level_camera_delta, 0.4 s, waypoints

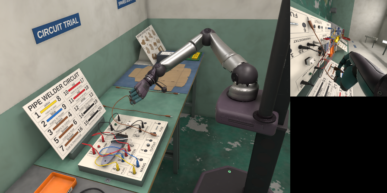R -123 624 1033, -83 55 -6, 0 -11 -99, 0, tips 18 35 106, 19 55 108, 7 45 63, -10 43 56, -22 42 51. Base. Camera 1591, -3 50 87, 100 7 0

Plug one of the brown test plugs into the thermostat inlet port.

R551572506477474498500t500503499i501497498m500499503r500499502l501499502 B500500500
